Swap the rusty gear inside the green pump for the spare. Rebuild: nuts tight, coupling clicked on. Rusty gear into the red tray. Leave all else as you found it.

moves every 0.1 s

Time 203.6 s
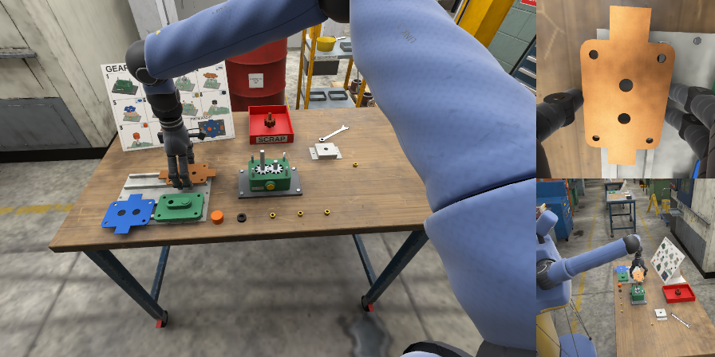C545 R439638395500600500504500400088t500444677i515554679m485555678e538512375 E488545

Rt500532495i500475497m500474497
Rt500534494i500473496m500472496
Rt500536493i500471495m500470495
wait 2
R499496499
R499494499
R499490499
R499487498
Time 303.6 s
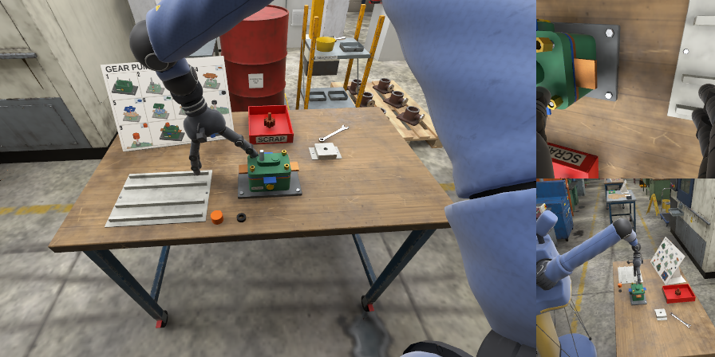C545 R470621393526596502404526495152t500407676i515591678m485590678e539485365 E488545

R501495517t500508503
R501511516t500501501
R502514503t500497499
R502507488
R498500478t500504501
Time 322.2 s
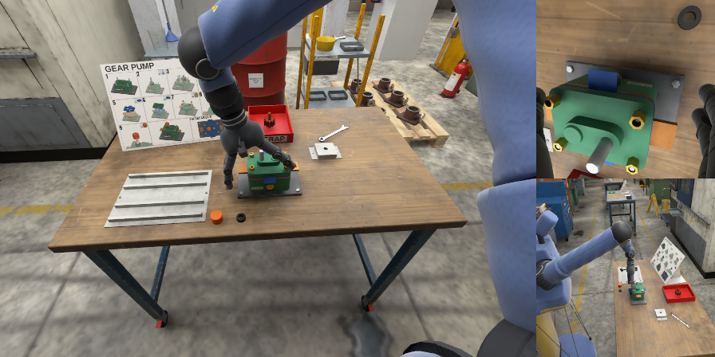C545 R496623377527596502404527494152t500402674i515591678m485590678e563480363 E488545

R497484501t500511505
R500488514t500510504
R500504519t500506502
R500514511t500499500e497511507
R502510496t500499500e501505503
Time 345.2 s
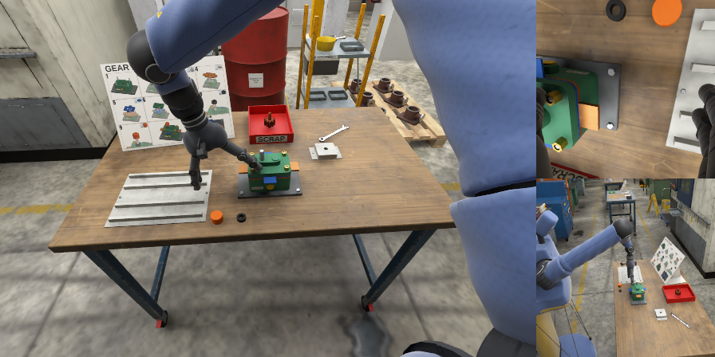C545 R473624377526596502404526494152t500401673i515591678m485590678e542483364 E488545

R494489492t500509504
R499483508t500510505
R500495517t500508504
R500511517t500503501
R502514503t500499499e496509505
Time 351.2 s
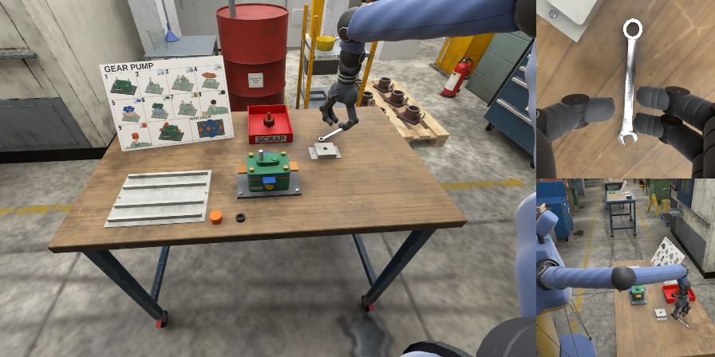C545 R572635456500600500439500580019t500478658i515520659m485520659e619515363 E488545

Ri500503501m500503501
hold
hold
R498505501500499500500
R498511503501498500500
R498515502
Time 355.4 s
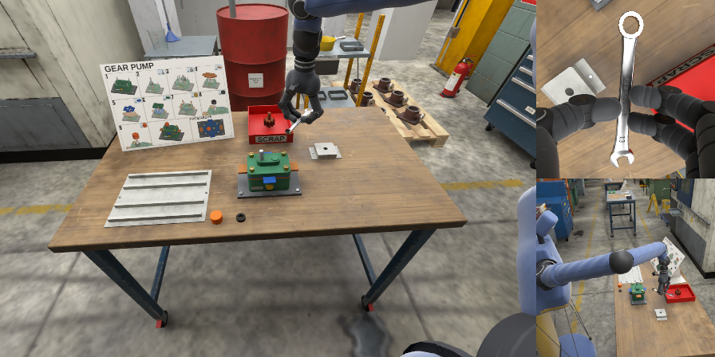C545 R531614433501600501417500555006t500484658i515513660m485513660e608498362 E488545

R442493464499490500500e471495509
R442495464499490500500e469496509
R442498464499489501500e467497509
R443500463500489501500e466498509
R442501463500489500500e463499509
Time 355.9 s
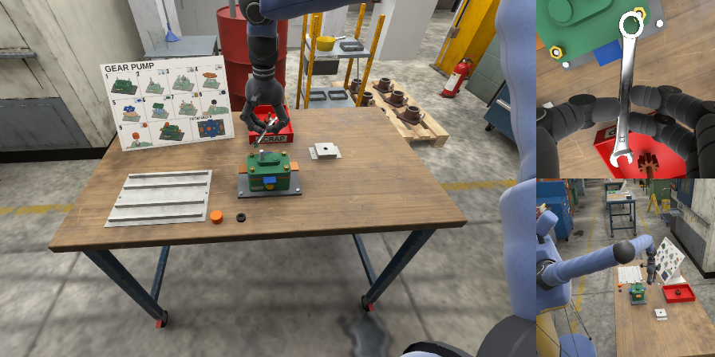C545 R499612413501600502407500536006t500484658i515513660m485513660e591494366 E488545

R443502464500490500500e460500509
R443504464499490501500e459501508
R444506464500489501500
R444510464500489500500
R444513464500489500500e452508507
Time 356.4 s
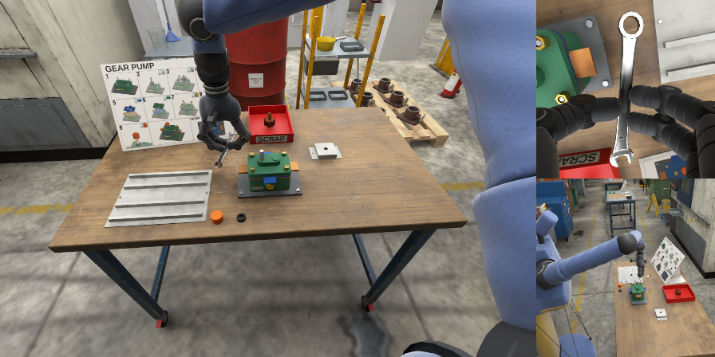C545 R470616396501600502402501518006t500484658i515513660m485513660e569494370 E488545

R446517466500489500500e452510506
R449520468500489501500e454512505
R456524472500490501500e459516505
R465527477500491501500e465520505
R476528484500493501500e474521505
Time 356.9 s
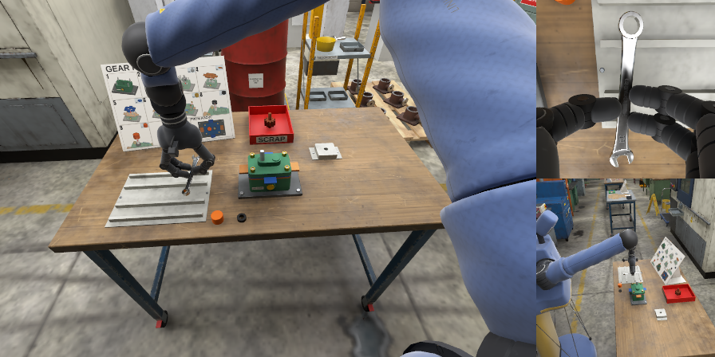C545 R446628381501600502400501499006t500484658i515513660m485513660e545500373 E488545

R485529490500495501500e483520505
R493525495i500497498
R497519497
R499511499
R499504498500499500500
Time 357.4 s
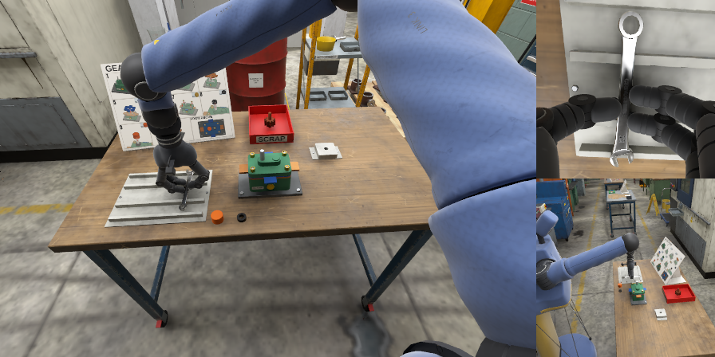C545 R442639379500600502400500495006t500484658i515513660m485513660e540507374 E488545

hold
hold
R500499499
hold
hold
R500499499
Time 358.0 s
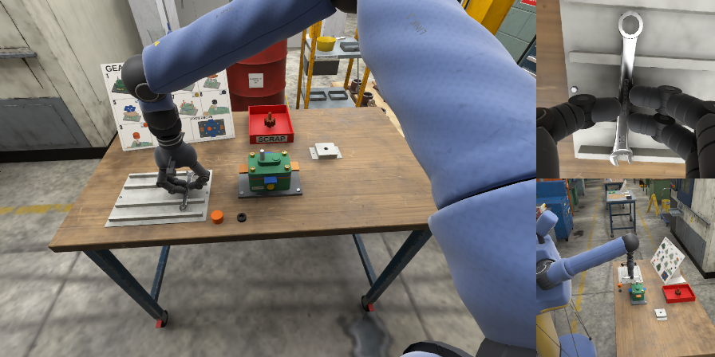C545 R442640379500600502400500494006t500484659i515513660m485513660e540508374 E488545

hold
R500500499
hold
R500499499
R500500499t500502499i500498499
Rt500501500i500499500m500499500
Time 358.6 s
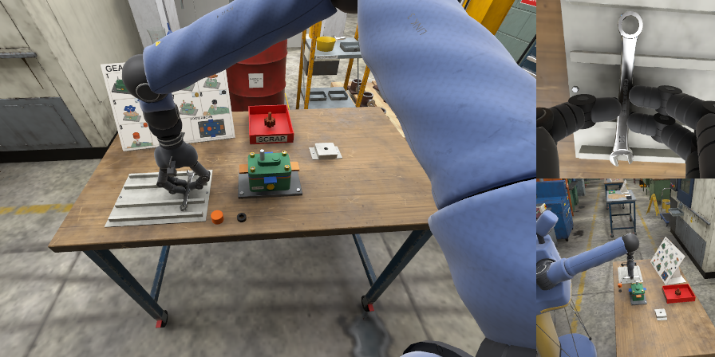C545 R442640379500600502400500494006t500484659i515513660m485513660e540508375 E488545

R500501499t500499500i500501500m500501500
Rt500498500i500502500m500503500
Rt500496500i500504500m500504500
Rt500495500i500505500m500505500
Rt500495500i500509500m500507500
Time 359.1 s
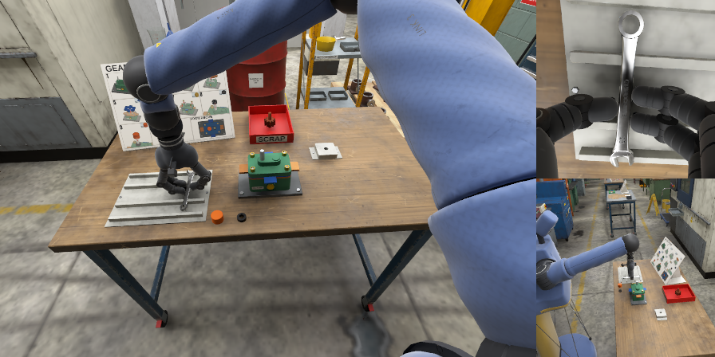C545 R442640379500600501400500494013t500480659i515516660m485516660e540508375 E488545

R500499496499500503500i500506500
R500498493498500506500t500498500
R501500492499500505500
R500502493500500503500
R499504494
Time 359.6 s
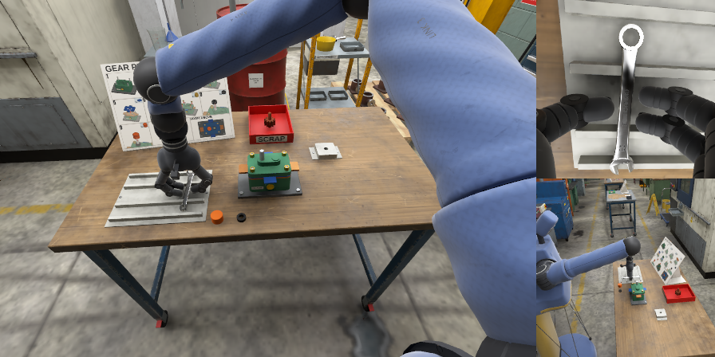C545 R442641376494600500400494494022t500477659i515522660m485522660e546510376 E488545

R499504497
R499502498
hold
hold
hold
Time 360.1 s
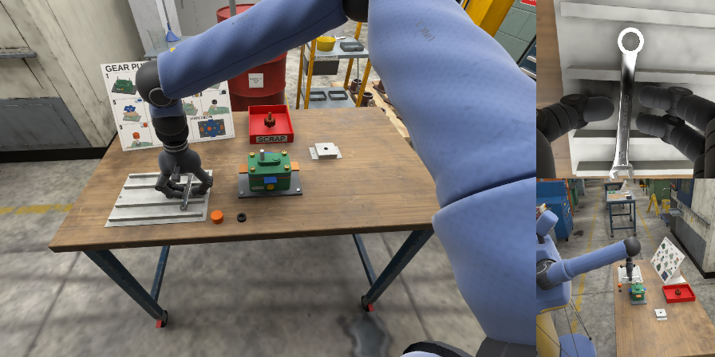C545 R442642375494600500400494494022t500477659i515522660m485522660e546511376 E488545

R499498499
hold
R499498499
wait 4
R499499498
hold
hold
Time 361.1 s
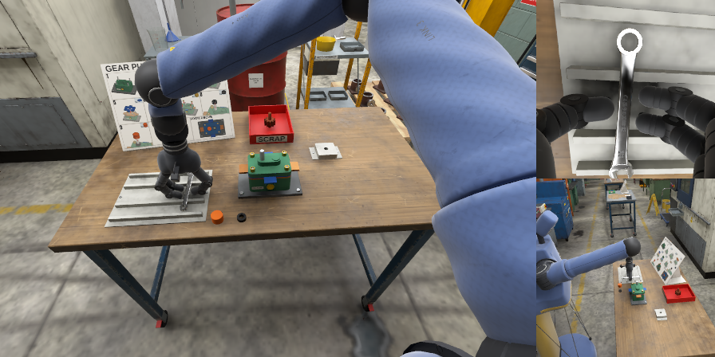C545 R442642375494600500400494494022t500477659i515522660m485522660e546511376 E488545

hold
Rt500506500i500495500m500495500
hold
Rt500506500m500495500
Ri500495500m500495500
Rt500499500i500495500m500495500
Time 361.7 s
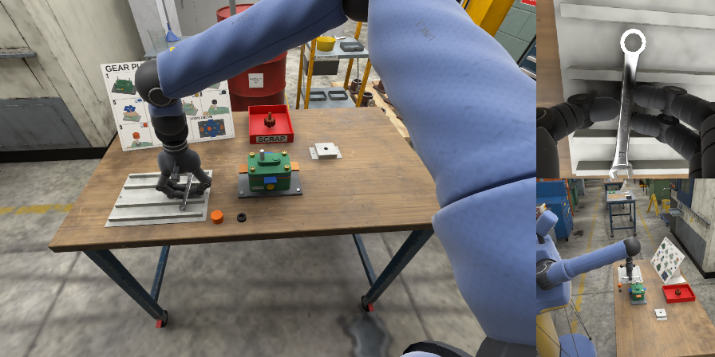C545 R442642375494600500400494494011t500483659i515517660m485516660e546511376 E488545

Ri500500499m500499500
Rt500505496i500496497m500496497
Rt500513492i500492495m500492495
Rt500517490i500488494m500488493
Rt500515491
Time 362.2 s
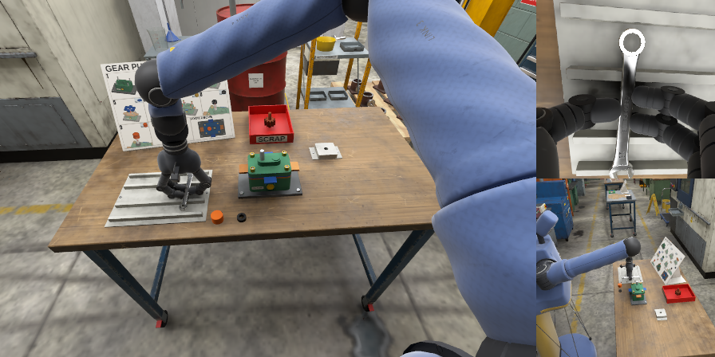C545 R442642375494600500400494494007t500485657i515515659m485514659e546511376 E488545

Rt500515492i500487494m500486493
hold
hold
hold
R499488499e500493498
R501477499500499500500e504486496
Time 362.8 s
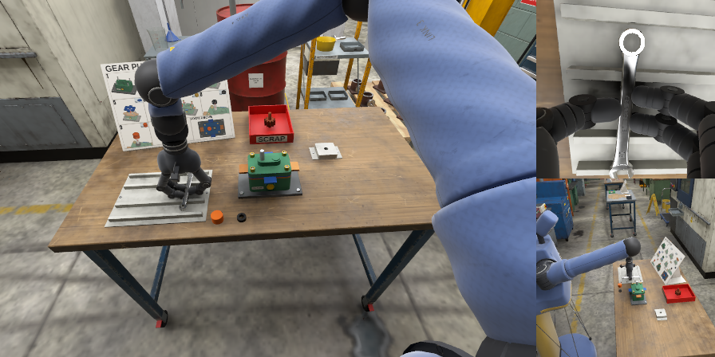C545 R442642375494600500400494494007t500485657i515514659m485514659e546510376 E488545

R508465500500491500500e513475493
R519459502500481500500
R530455506500471500500
R538459510500465500500
R541465514500461499500e536469486
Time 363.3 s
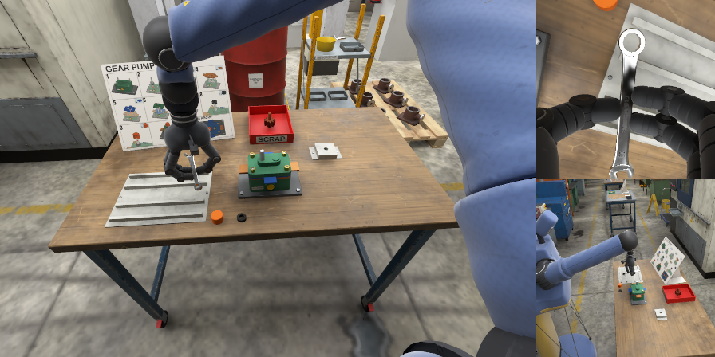C545 R454621378493600498410493458007t500485657i515514659m485514659e560495371 E488545

R540472518500461499500e530471485
R537477521500461499500e525475486
R535481523500461499500e521479487
R533484525500461499500e514482488
R530486528500461499500e509483489
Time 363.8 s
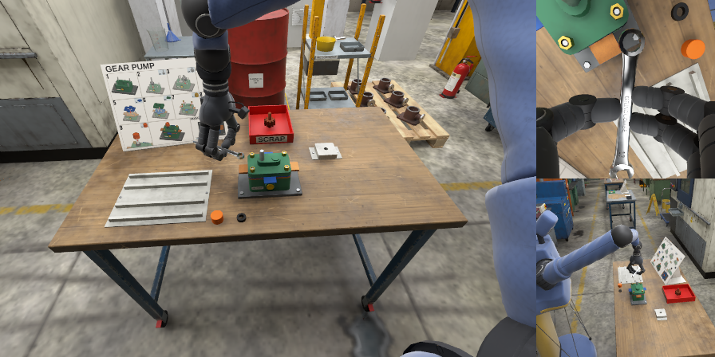C545 R471611388496600494452493412007t500485657i515514659m485514659e573481363 E488545

R525488529500461500500e501484490
R521490529500461500500
R517491529501461499500
R513493529501462499500
R509494528501461499500e478487494
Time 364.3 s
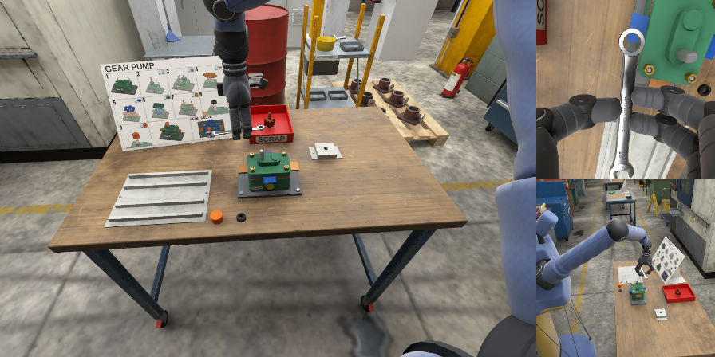C545 R483606403501600493521493402007t500485657i515514659m485514659e571473358 E488545

R506496526501461500500e477491496
R502497523501462500500e486506505
R499499521501461500500e496524516
R497501519501461500500e500532521
R494502516500461499500e493525516
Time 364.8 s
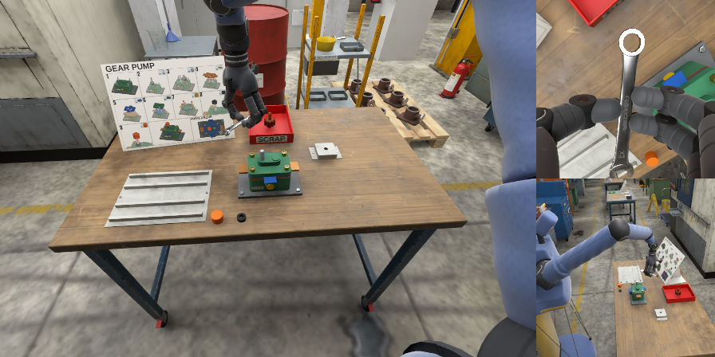C545 R486606417505600495583493444007t500485657i515514659m485514659e566478362 E488545

R491504511501461499500e488519512
R488505506501461499500e485510506
R488507502501461500500e489511507
R487509499500462500500e490510506
R487515495500462500500e489509505
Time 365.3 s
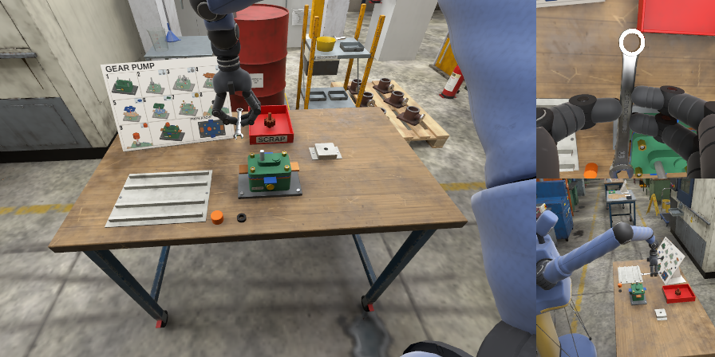C545 R481610421508600499599493511007t500485657i515514659m485514659e561483365 E488545

R486519492501463500500e493515508
R488522491501470500500e497519510
R491524492500479500500
R494521494500489500500
R497515497
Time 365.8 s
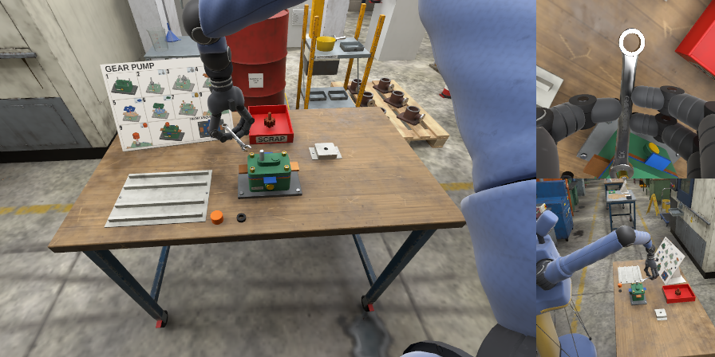C545 R475621418508600503583492555007t500485657i515514659m485514659e557489368 E488545

R500507498
hold
hold
hold
R499499497
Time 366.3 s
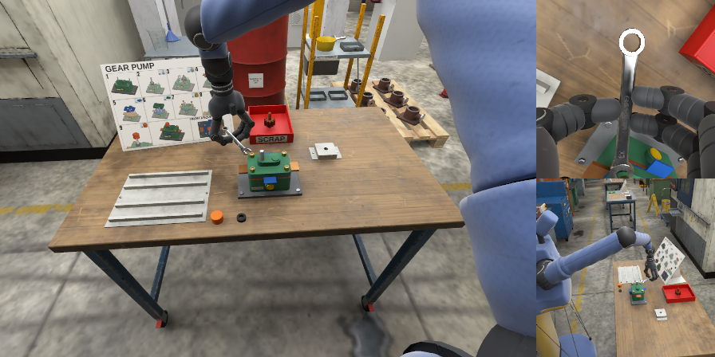C545 R476624418507600503583492555007t500485657i515514659m485514659e558491369 E488545

R500499495501499500500
R501498495m500486492
R502498495500499500500
R499498494500496500500
R495499492500492500500
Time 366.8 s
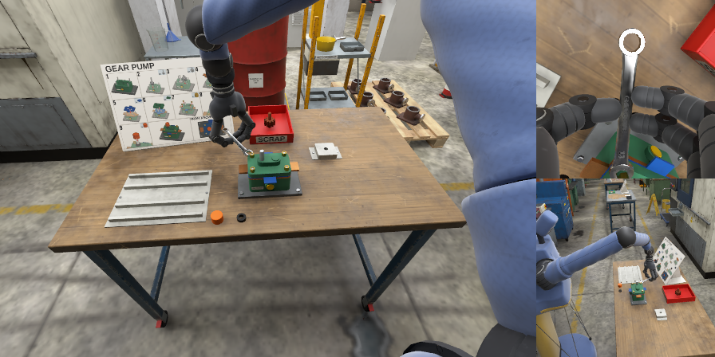C545 R476624416507600504582492557007t500485657i515514659m485514659e559490368 E488545

R490498489500488500500
R489499487500484500500
R488498485500481500500
R489498484500482500500
R493498488500488500500
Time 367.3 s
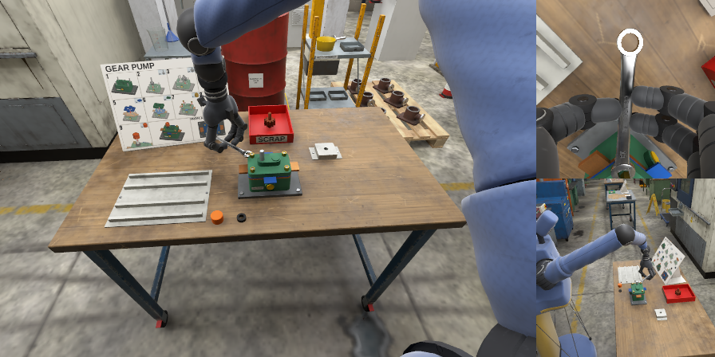C545 R471624410506600506562492578007t500485657i515514659m485514659e556487367 E488545

hold
hold
hold
R498499497500499500500
R497498495500496500500
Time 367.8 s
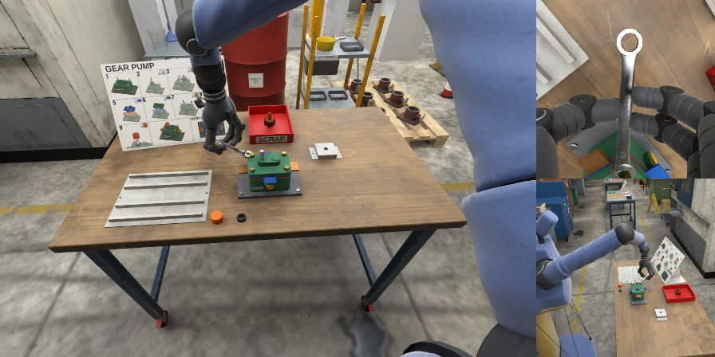C545 R471624409505600506558492581007t500485657i515514659m485514659e556486367 E488545

R497498493500494500500
R497498493500493500500t500514493m500485491
R499499496
R501499499
R503499500
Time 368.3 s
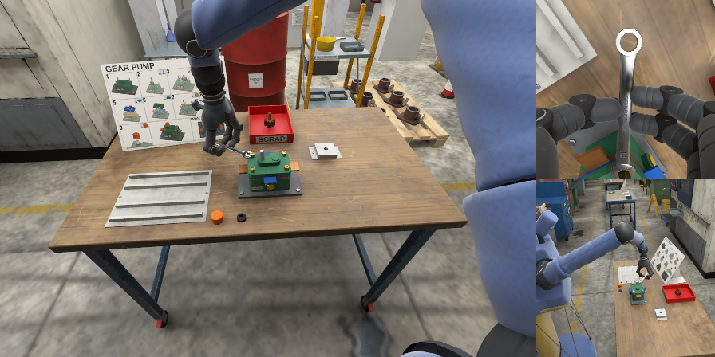C545 R470624407504600506551493586007t500484658i515514659m485514659e556485366 E488545

R504498499
hold
hold
hold
R503499500500503499500
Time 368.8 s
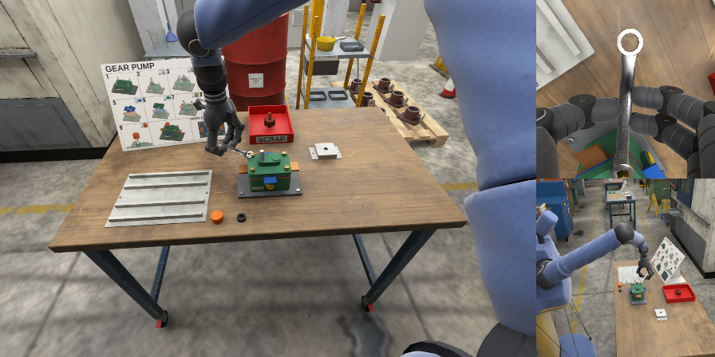C545 R471624407505600506552493585007t500484658i515514659m485514659e557485366 E488545

R506499502500506499500
R509499506500513500500
R510498510500519500500
R512498512500522500500
R513498511501523500500e506508504
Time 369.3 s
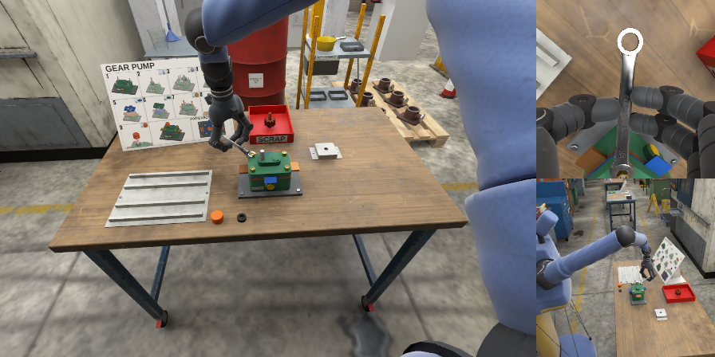C545 R476624412506600504574493567007t500484658i515514659m485514659e561488367 E488545

R514498510501523500500
R515498508500523500500
R516498507500522500500
R516499506500522499500
R517498504501523499500
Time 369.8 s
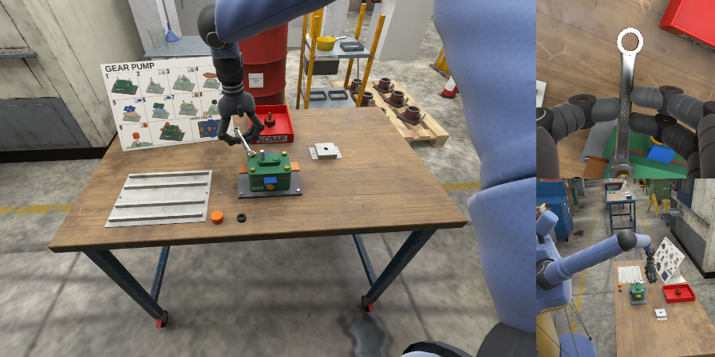C545 R483624416507600502593493537007t500484658i515514659m485514659e566492369 E488545

R517498503501523500500
R519498501500523500500
R517498500500521500500
R511498498500514499500
R505499497
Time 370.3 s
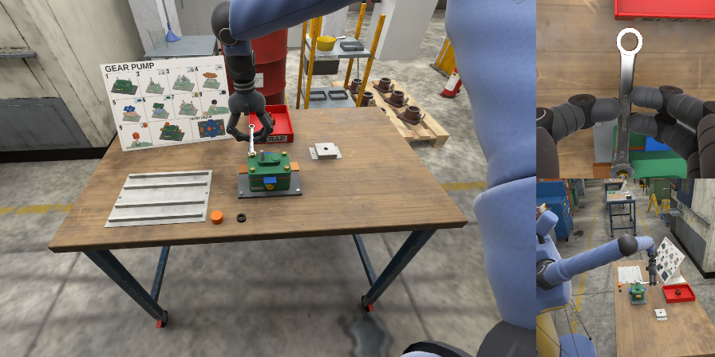C545 R491623418508600499600492501007t500484658i515513659m485514659e573495370 E488545

R501499497
hold
R502498497500502500500
R508499497500509500500t500515491i500489494m500486492
R515499496500518500500e513504500
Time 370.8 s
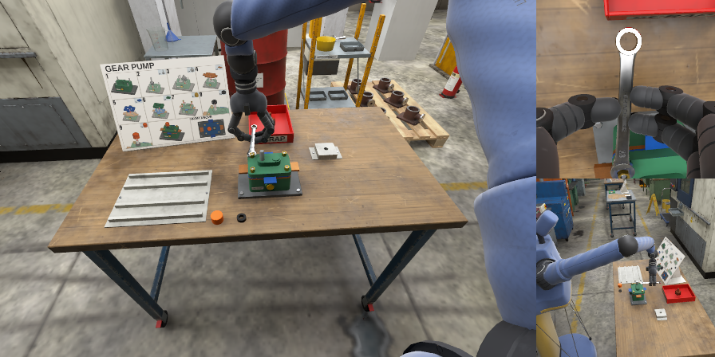C545 R493624418508600498599492492007t500484658i515513659m485514659e575496370 E488545

R519499495500523500500e518506500
R518498494500522500500
R512499494500514500500
hold
hold
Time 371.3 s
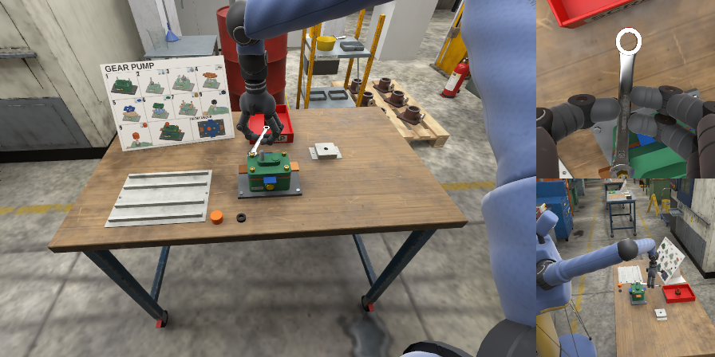C545 R498624417507600496594493468007t500484658i515513659m485513659e582498369 E488545

hold
R496498498501496499500
R494498499501492499500
R494498498500493500500
R496498498
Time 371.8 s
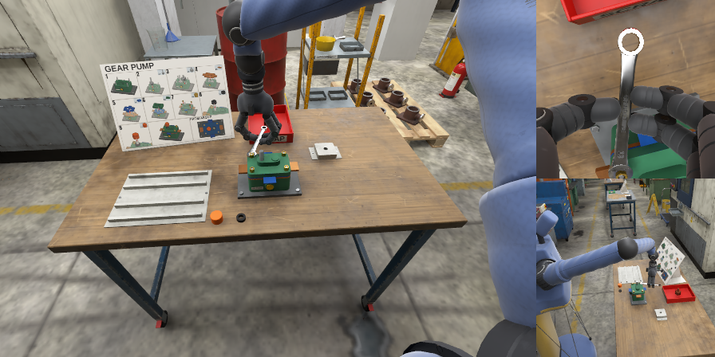C545 R497624417507600497597492475007t500484658i515514659m485513659e579497370 E488545

R498498499500499500500
hold
hold
hold
R499498500
R499498503
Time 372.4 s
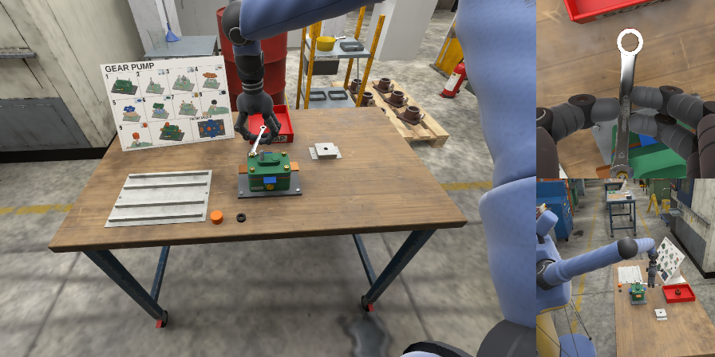C545 R497624418507600497597492476007t500484658i515513659m485513659e579497370 E488545

R499498504
R499498505
R499498504
R499498504
R499499504
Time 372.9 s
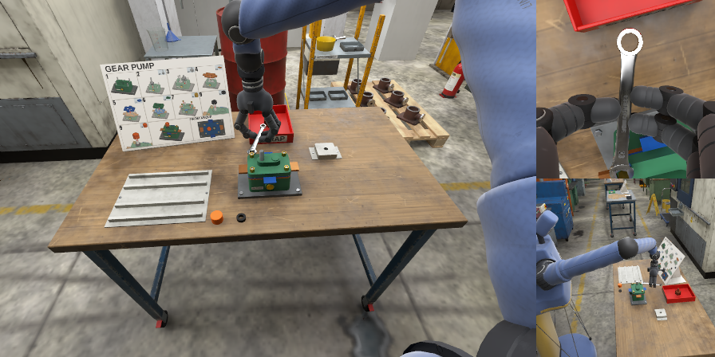C545 R497624420507600497597492476007t500484658i515513659m485513659e578497370 E488545

hold
hold
hold
R500498502
R500496506
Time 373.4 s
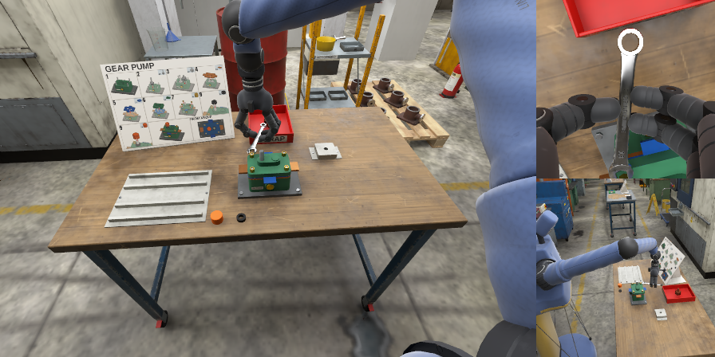C545 R497624422507600497597492476007t500484658i515514659m485513659e577498370 E488545

R499487505
R501478501501499500500
R515474500501495500500
R531479501500491500500
R540489502500490500500
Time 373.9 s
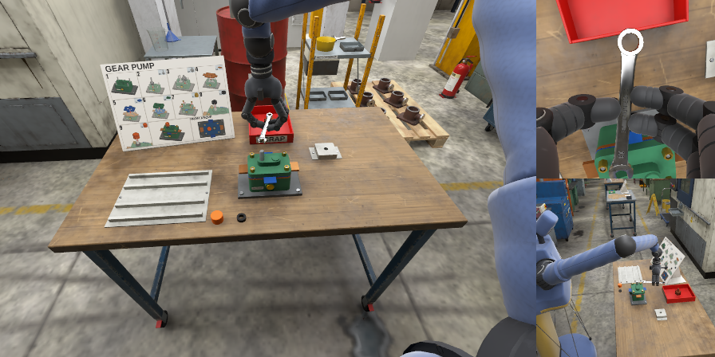C545 R505614424507600498598493484007t500484658i515514659m485513659e583492367 E488545

R539500502500490500500e526498493
R529511501500492499500e517503497
R516517500500495499500e509509502
R506519499500497499500e504512505
R502515499e500512506
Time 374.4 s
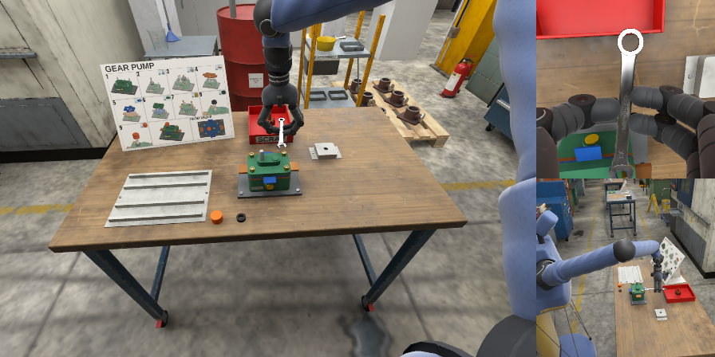C545 R516621425508600499600492495007t500484658i515514659m485513659e591494366 E488545

R500508499500500500500e499508504
hold
hold
hold
hold
R499499499
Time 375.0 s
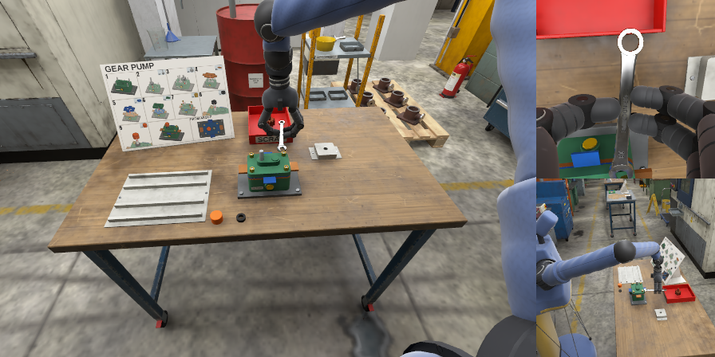C545 R516623425508600499600492495007t500484658i515514659m485513659e591495366 E488545

R499499498500500501500
R500498497501500503500
R501498495501500504500
R501498494
R502499495500502501500
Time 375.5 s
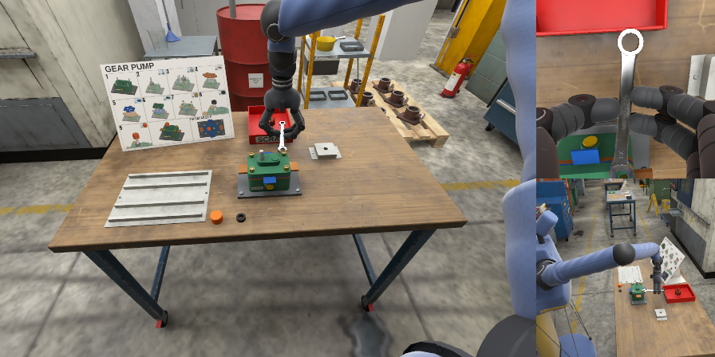C545 R516624424504600500600496495007t500484658i515514659m485513659e596496365 E488545

R505499497500506500500
R510499497500511500500
R513498496500514500500
R516498494500517500500
R518498493500519500500
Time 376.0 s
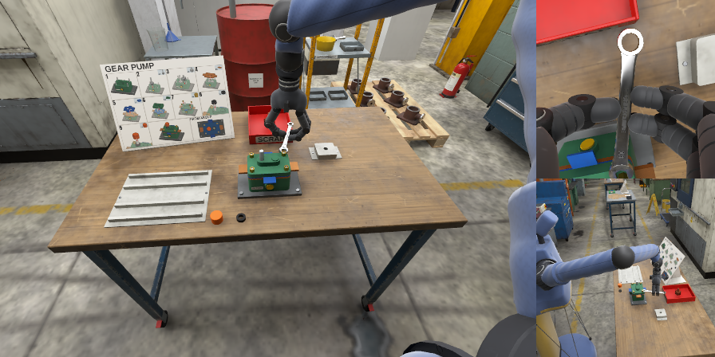C545 R522624422504600499597496475007t500484658i515514659m485513659e602498364 E488545

R515498494500516500500
hold
R501498498499502499500t500516491i500488494m500488493
hold
hold
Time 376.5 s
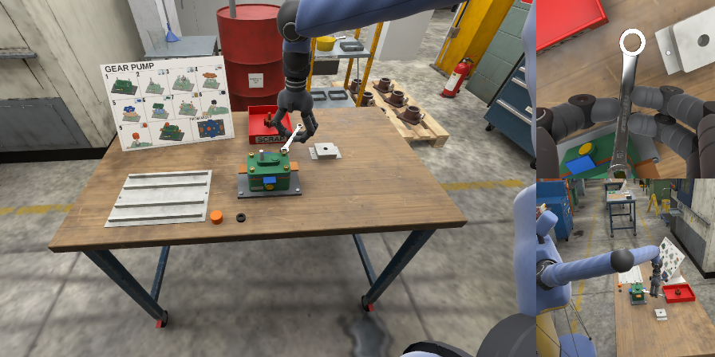C545 R526624421504600498592496461007t500484658i515514659m485513659e606499363 E488545

R501498498500501500500
R503498497501504500500
R504498496501506500500
R504498495500507500500e505502499
R502498496500505500500e503501499
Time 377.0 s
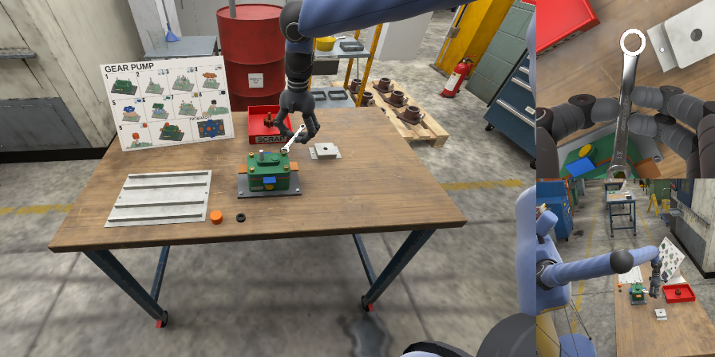C545 R528624420504600498589496454007t500484658i515514659m485513659e608499362 E488545

R499498497e501501500
R497499497
R496499496500499500500
R497499496
R499498497
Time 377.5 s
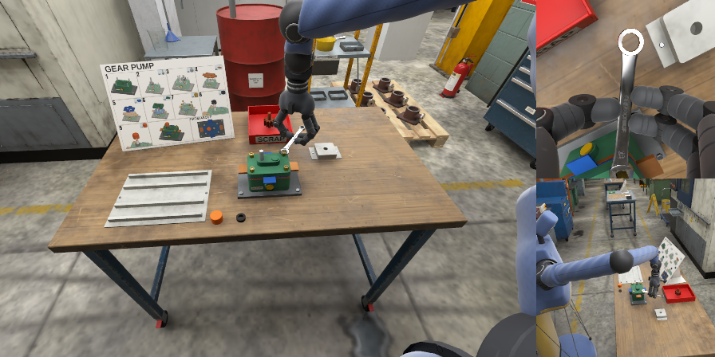C545 R527624418504600499588496453007t500484658i515514659m485514659e608499362 E488545

hold
hold
R499498498
R499498496500502500500
R501498493500504500500
R506498491500511500500
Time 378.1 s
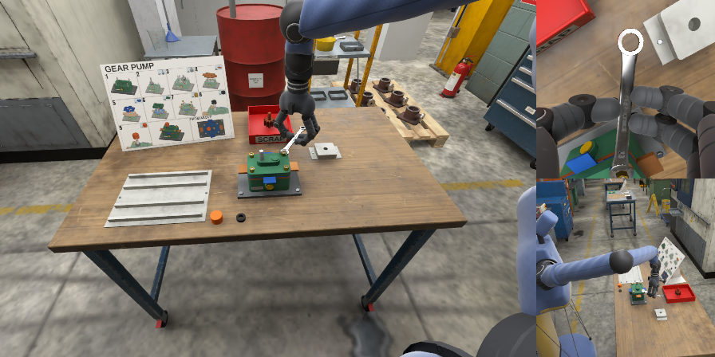C545 R527624417504600498587496450007t500484658i515514659m485514659e609499362 E488545

R511498490500518500500
R512499488500522500500
R512499487500523500500
R511498485499523500500e517506494
R510498484499523500500e517505494
